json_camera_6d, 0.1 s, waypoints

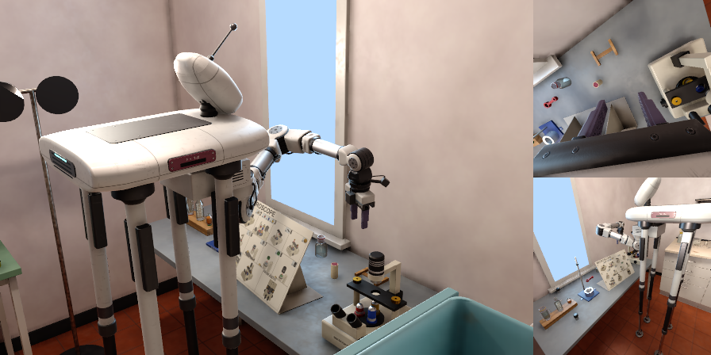R 309 143 1773, 6 89 45, 37 40 -84, 55. Base. Camera 1026, -3 -94 -33
{"arm": {"position": [0.309, 0.143, 1.773], "rotation": [0.926, -0.220, 0.306, 0.372, 0.402, -0.837], "gripper": 0.055}, "base": [0.000, 0.000, 0.000]}

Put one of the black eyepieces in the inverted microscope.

{"arm": {"position": [0.309, 0.143, 1.773], "rotation": [0.929, -0.217, 0.299, 0.364, 0.404, -0.839], "gripper": 0.055}, "base": [-0.001, 0.047, -0.001]}
